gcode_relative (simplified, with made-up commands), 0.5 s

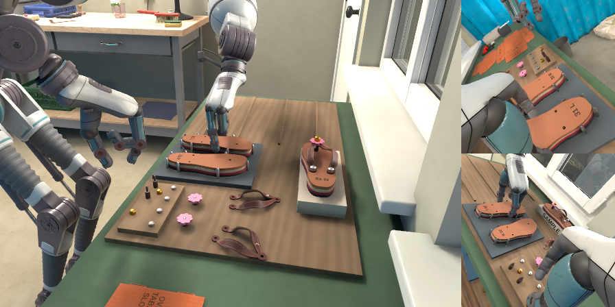R 533 -368 135, -1 0 -100, 85 53 0, 12, tips 22 35 153, 23 81 155, 8 55 93. L 652 -78 54, 0 -1 -100, -2 100 -1, 36, tips 22 -20 154, 21 -99 155, 9 -55 81. Base. Camera 880 -910 464, -21 86 -47, 97 23 0

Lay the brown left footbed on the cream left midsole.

T1 G91 G1 X0.0 Y0.0 Z0.0 A0.0 B0.0 C0.0 S12.0
T2 G91 G1 X0.0 Y0.0 Z0.0 A0.0 B0.0 C0.0 S48.2
T2 M100 (thumb) -0.6 14.3 0.3
T2 M100 (index) -0.4 -11.5 0.2
T2 M100 (middle) 0.0 -0.5 5.2
